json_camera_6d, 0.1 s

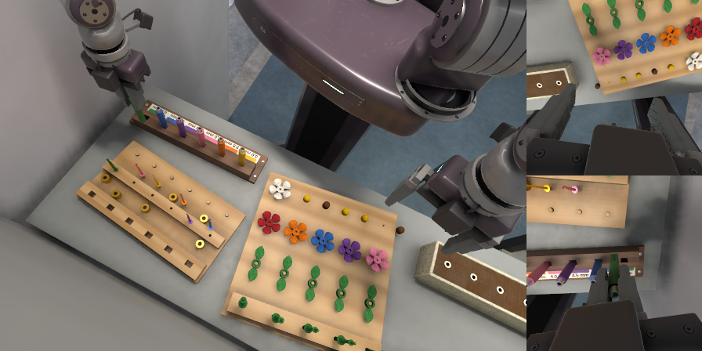R -267 -156 618, -9 42 90, -94 -32 6, 14. L 242 68 456, -9 41 91, -71 -67 23, 94. Base. Camera 663, 10 -41 -91
{"right": {"position": [-0.267, -0.156, 0.618], "rotation": [-0.316, 0.850, -0.422, -0.945, -0.323, 0.057], "gripper": 0.014}, "left": {"position": [0.242, 0.068, 0.456], "rotation": [-0.700, 0.620, -0.356, -0.708, -0.667, 0.230], "gripper": 0.094}, "base": [0.000, 0.000, 0.000]}

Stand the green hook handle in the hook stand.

{"right": {"position": [-0.273, -0.174, 0.647], "rotation": [-0.300, 0.858, -0.417, -0.949, -0.313, 0.039], "gripper": 0.000}, "left": {"position": [0.242, 0.067, 0.456], "rotation": [-0.700, 0.619, -0.357, -0.708, -0.667, 0.232], "gripper": 0.094}, "base": [0.000, 0.000, 0.000]}
